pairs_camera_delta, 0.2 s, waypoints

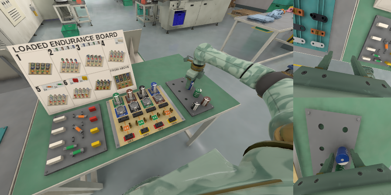R 272 -80 677, 1 65 76, 73 -52 44, 49. L -534 161 297, 0 65 76, 92 -30 26, 58. Base. Head -23 50. Camera 494, 0 -65 -76

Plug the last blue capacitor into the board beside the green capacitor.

R: position x=+1 y=+0 z=-1 grip=-40 | L: position x=+0 y=+0 z=+0 | base forward=+0 left=+0 turn_left=+0.0 | head pan=+0.1 tilt=+0.0
